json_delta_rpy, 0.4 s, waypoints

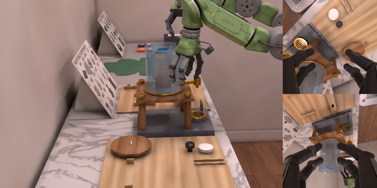R 639 -197 339, 9 57 -81, -99 15 0, 31, tips 19 -24 146, 18 23 146, -18 24 146, -18 -24 147. L 578 200 265, 13 -8 -99, 51 86 0, 67, tips 19 41 146, 18 -42 146, -18 -41 146, -18 41 146. Base. Camera 483 1518 697, 18 -92 -35, -98 -17 -4

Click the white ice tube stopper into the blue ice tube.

{"right": {"position": {"x": -0.1, "y": 0.2, "z": -0.1}, "rotation": {"roll": -0.1, "pitch": 0.0, "yaw": 0.0}, "thumb": {"thumb_x": 0.0, "thumb_y": 0.1, "thumb_z": -0.2}, "index": {"index_x": 0.0, "index_y": 0.3, "index_z": -0.2}, "middle": {"middle_x": 0.0, "middle_y": -0.7, "middle_z": 0.0}, "ring": {"ring_x": 0.0, "ring_y": 0.7, "ring_z": 0.0}}, "left": {"position": {"x": -61.3, "y": 54.1, "z": -143.2}, "rotation": {"roll": 3.3, "pitch": 5.6, "yaw": 19.1}, "thumb": {"thumb_x": 0.0, "thumb_y": 0.5, "thumb_z": -0.3}, "index": {"index_x": 0.0, "index_y": -0.1, "index_z": 0.0}, "middle": {"middle_x": 0.0, "middle_y": -0.3, "middle_z": 0.0}, "ring": {"ring_x": 0.0, "ring_y": 0.3, "ring_z": 0.0}}, "base": {"forward": -0.1, "left": 0.1, "turn_left": 0.0}}
